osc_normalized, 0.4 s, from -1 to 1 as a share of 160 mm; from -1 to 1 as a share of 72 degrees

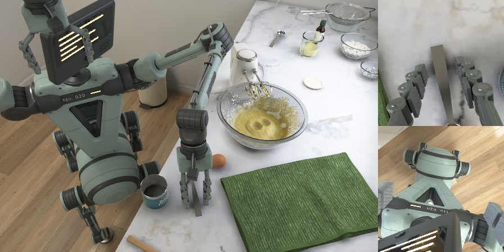R 280 -6 304, 0 0 -100, 0 -100 0, 116. L 620 217 26, 33 -9 -94, -24 -97 1, 40. Camera 960 48 720, -63 27 -73, 39 92 0

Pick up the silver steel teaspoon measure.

[0.000, 0.000, 0.000, 0.000, 0.000, 0.000, -1.00, -0.003, 0.005, -0.013, 0.000, 0.000, 0.000, 0.99]
